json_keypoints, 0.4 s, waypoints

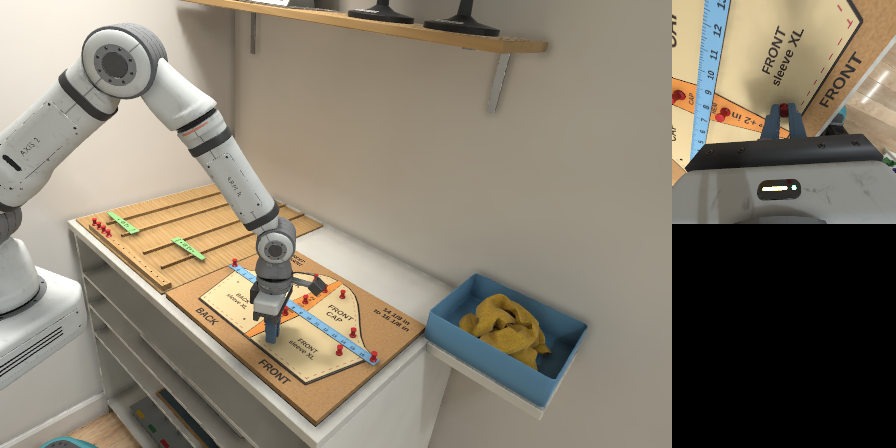R 282 -466 36, 0 -1 -100, -98 -18 0, 12. Base. Camera -355 -787 665, 85 28 -45, 36 -93 10
{"arm": {"points": [281.3, -465.2, 156.4, 297.4, -463.0, 36.5, 266.3, -468.8, 36.4]}, "base": [0.0, 0.0, 0.000]}

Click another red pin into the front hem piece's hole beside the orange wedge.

{"arm": {"points": [282.8, -464.6, 157.2, 303.8, -461.0, 37.1, 260.8, -469.0, 37.3]}, "base": [-0.1, 0.0, 0.000]}
